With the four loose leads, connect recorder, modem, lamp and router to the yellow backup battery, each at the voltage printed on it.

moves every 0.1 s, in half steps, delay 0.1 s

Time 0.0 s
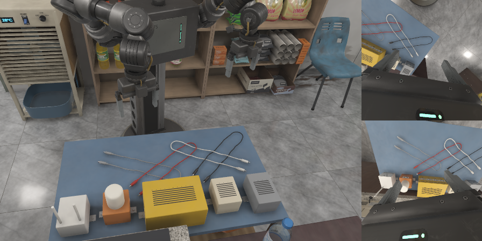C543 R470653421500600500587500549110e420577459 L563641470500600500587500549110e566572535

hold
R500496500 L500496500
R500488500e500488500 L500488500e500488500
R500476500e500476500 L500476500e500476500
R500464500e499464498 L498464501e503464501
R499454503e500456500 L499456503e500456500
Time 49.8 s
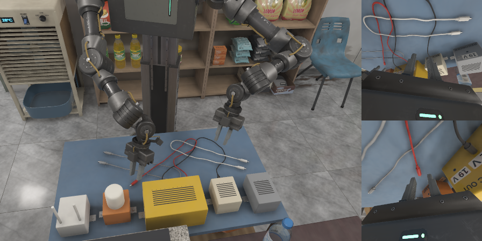C543 R466723402485592464577488438029e427640466 L549702432480593468584500446028e616626486

hold
R497506499
R497512499500500500497
R497522499500502500500
R497528499500504500500
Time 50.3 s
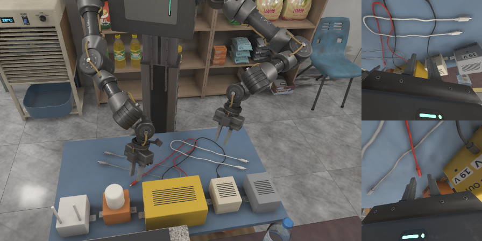C543 R465725402485592464577488437029e427640466 L549702432480593468584500446028e616626486

R496532500500504500497
R497532499500504500500
R497524499
R499516498
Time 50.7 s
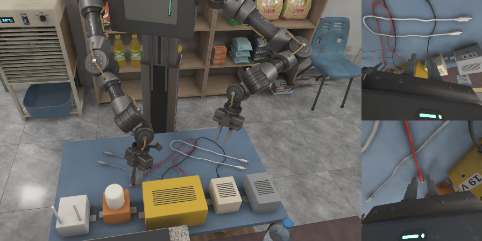C543 R465731401484592465575488435023e431641468 L549702432480593468584500446028e616626486

hold
hold
hold
R498500501500502500477
hold
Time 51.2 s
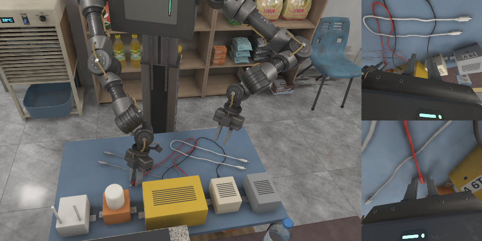C543 R465732401484592464575488435023e434641469 L549702432480593468584500446028e616626486

hold
R500500500
hold
hold
R501490502
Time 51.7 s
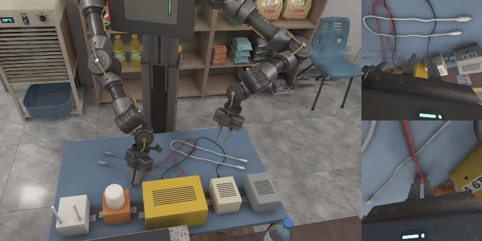C543 R465732401484592465575488434010e434641469 L549702432480593468584500446028e616626486

R500478504500498500500
R495454508500496500500
R490438511500490500500
R473432505502466503500
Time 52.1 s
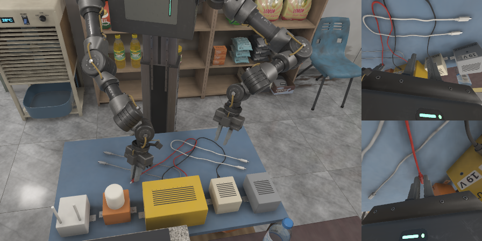C543 R465727402485592464576488436010e429642468 L549702432480593468584500446028e616626486

R456444502505440508500
R446468496505422511500
R445492492505416511500
R447512479505416511500
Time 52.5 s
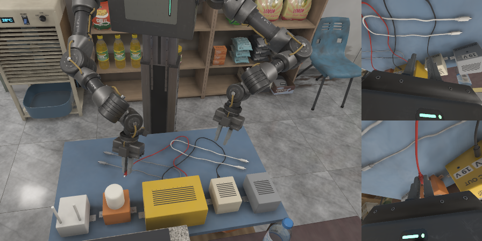C543 R457718403495592461595493471010e411640464 L549702432480593468584500446028e616626486

R453520463502420511500
R471524450500444507500
R491524444499470503500
R504520453498488501500
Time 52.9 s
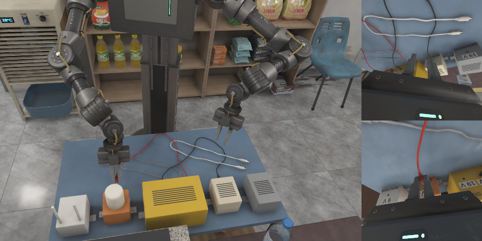C543 R449722395507593463599499516010e401635462 L549702432480593468584500446028e616626486

R506512468
R502504485
R501502494
hold
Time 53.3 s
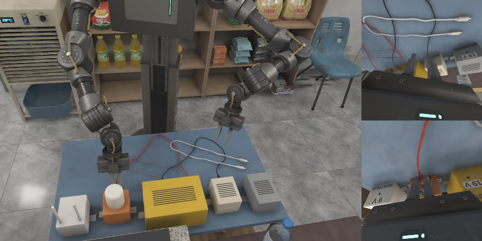C543 R450724389507592463598500519010e410634461 L549702432480593468584500446028e616626486

hold
hold
R501500494503502501500
R501500490
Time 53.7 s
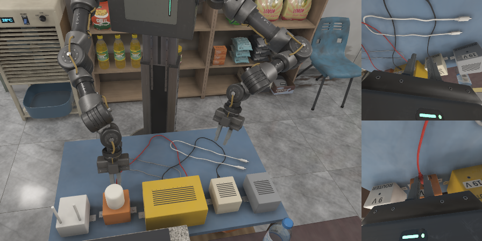C543 R450724389507592463598500519010e410634461 L549702432480593468584500446028e616626486

R502498485
R502500485
R504498483
R501498483
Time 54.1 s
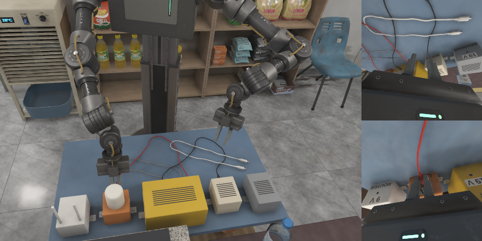C543 R450724387507593464598500518010e417633461 L549702432480593468584500446028e616626486

R502498480
R504498476
R510494470493500500500e548492505
R505496473496502500500e517500504
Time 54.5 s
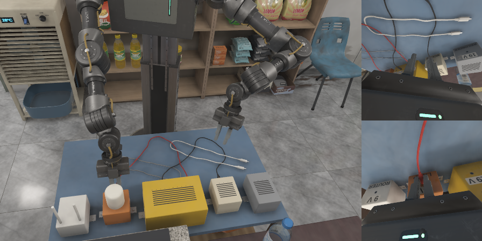C543 R451724385507593465598500519010e427631461 L549701433480593468584500446028e616626486

R502500480e492508503
Re496504500
hold
hold
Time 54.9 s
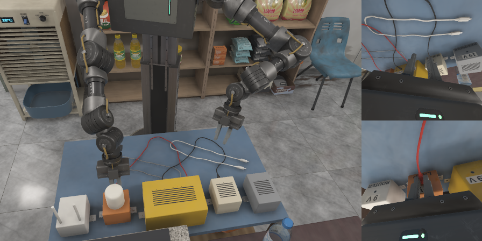C543 R451724384507594465598500518010e429631461 L549701433480592468584500446028e616626486

hold
R500494481
R500498493
R500500500
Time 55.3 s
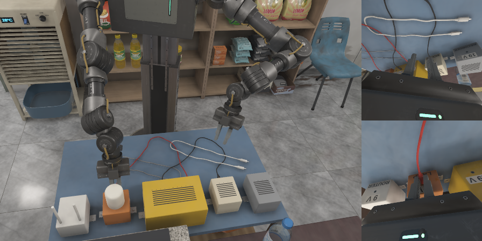C543 R451724384506594466598500518010e428631461 L549701433480592468584500446028e616626486

R499500503
R499500503
hold
hold
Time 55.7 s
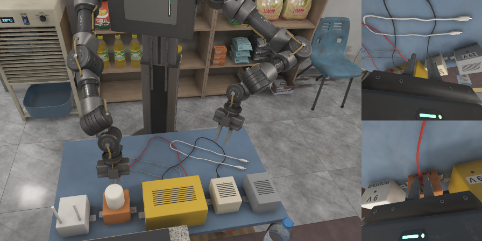C543 R451724384507593463598500518010e419635462 L549702432480593468584500446028e616626486

hold
R499500503
R499500503502500499516
hold
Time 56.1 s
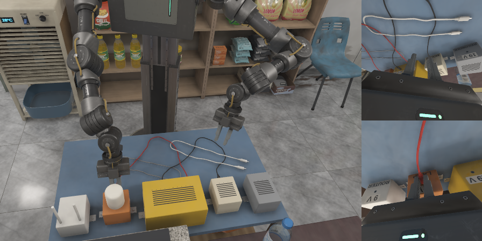C543 R451724384507593463598500518010e419635462 L549702432480593468584500446028e616626486

hold
hold
hold
hold
R499496503
